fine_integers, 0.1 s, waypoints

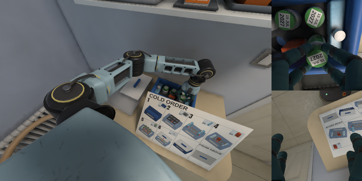R 353 -260 388, 0 0 -100, 0 100 0, 112, tips 19 -66 131, 19 66 131, -19 66 131, -19 -66 131. L 530 68 146, 0 0 -100, 22 -98 0, 13, tips 19 15 130, 19 -15 130, -19 -15 130, -19 16 130. Base. Head 46 53. Camera 106 52 625, 42 43 -80, 72 -70 0
35285,-26025,38796,-4,-31399,-10,11170,1856,-6585,13115,1857,6570,13121,-1857,6570,13121,-1857,-6571,13121,53047,6805,14606,31201,3451,-18,1325,1896,1495,12981,1857,-1450,12978,-1857,-1499,13045,-1857,1558,13011,0,0,0,8015,9237

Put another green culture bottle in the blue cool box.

35298,-26042,38788,-4,-31408,4,11170,1856,-6583,13117,1857,6567,13123,-1857,6567,13123,-1857,-6567,13123,52955,6781,13547,31215,3527,12,4,1900,1001,12854,1957,-649,12677,-1857,-524,12705,-1757,469,12611,38,11,0,7854,9162
